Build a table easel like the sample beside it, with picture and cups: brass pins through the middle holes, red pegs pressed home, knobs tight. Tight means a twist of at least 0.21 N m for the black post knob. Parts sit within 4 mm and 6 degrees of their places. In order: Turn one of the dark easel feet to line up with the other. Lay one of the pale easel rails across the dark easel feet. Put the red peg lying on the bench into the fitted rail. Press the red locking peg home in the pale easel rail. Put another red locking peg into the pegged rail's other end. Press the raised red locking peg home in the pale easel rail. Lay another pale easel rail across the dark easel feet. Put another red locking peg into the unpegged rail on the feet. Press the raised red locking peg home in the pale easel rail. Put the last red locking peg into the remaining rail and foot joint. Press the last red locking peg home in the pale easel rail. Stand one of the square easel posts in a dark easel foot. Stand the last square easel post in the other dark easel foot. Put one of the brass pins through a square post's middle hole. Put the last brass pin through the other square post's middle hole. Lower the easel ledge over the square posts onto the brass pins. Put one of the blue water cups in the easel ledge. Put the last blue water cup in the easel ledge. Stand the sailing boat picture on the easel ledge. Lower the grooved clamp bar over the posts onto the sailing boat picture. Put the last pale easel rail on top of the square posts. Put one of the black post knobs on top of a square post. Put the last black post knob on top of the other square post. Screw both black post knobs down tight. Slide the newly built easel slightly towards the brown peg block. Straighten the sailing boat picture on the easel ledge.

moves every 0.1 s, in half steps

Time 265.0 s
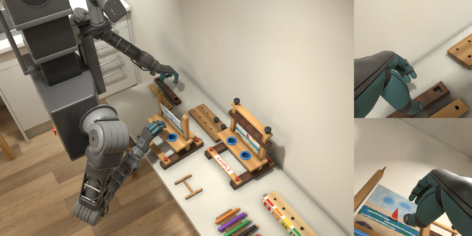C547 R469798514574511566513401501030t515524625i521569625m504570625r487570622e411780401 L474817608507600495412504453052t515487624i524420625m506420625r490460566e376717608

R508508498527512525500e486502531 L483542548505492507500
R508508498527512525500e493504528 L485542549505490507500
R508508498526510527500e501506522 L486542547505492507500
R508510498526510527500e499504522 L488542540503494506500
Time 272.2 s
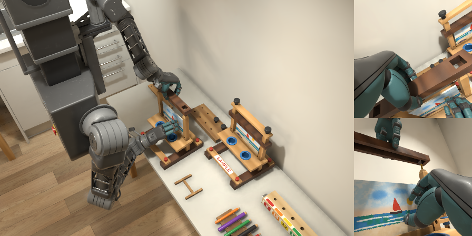C547 R483802521579516560545419462030t515524625i521569625m504570625r487570622e420785419 L482764530500600500421500439031t515477624i524431626m507431625r490457556e419690592

L500510500503494499500t503483496m499508497
L500518500
L500524500
L500528500
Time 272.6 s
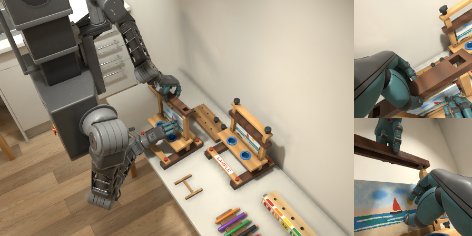C547 R483802521579516560545419462030t515524625i521569625m504570625r487570622e420785419 L482768530500600501422500437031t516477624i524431626m506431625r490457556e421692591

L502528501
L502528501
L500528500
L500528500
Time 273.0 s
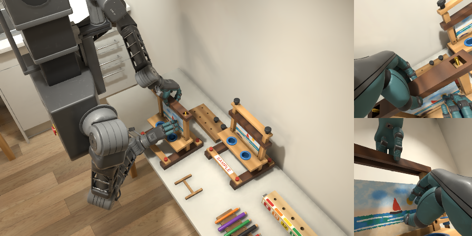C547 R483802521579516560545419462030t515524625i521569625m504570625r487570622e420785418 L482774530500600501422501437031t516477624i524431626m506431625r490457556e423695590

L500530500
L500542500
L502552501
L500546500
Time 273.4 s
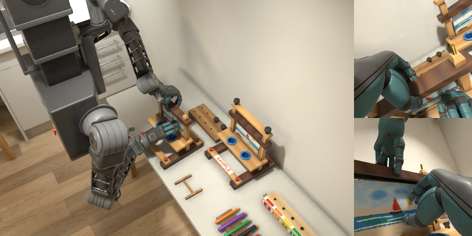C547 R484802521579516560545419462030t515524625i521569625m504570625r487570622e420785419 L482783531500600501422501437031t515477624i524431626m506431625r490457556e424700589

L500532500
L500518500
L499510502
L500502500
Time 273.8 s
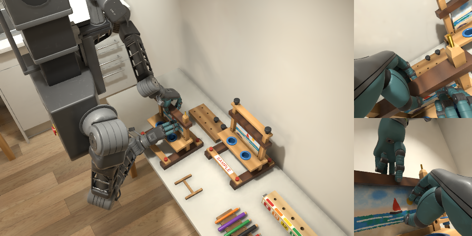C547 R483802521579515560545419462030t515524625i521569625m504570625r487570622e420785419 L482787531500600501422501437031t515477624i524431626m506431625r490457556e425703589

hold
hold
L500502500t501491499i499505499m500504499
R498500499 Lt501500500i500501500m500501500
R495500497 Lt500502500i500498500m500498500
